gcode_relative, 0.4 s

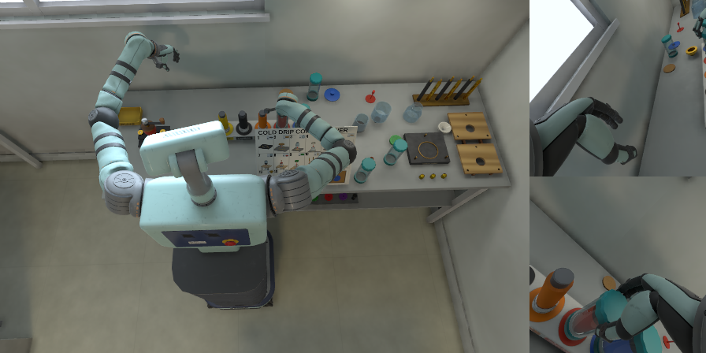R 541 -251 181, -1 0 -100, 99 -11 -1, 53, tips 15 9 105, 19 75 105, 3 75 105. L 652 195 359, 0 0 -100, -83 56 0, 40, tips 13 -13 105, 18 -66 105, 4 -65 105. Base. Camera -308 -159 1419, 40 0 -92, -3 -100 -1

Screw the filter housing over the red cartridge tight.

T1 G91 G1 X1.9 Y1.4 Z0.5 A0.2 B-0.3 C-42.6 S38.2
T1 M100 (thumb) -1.3 -0.4 -0.2
T2 G91 G1 X0.0 Y0.0 Z0.0 A0.0 B0.0 C0.0 S40.2
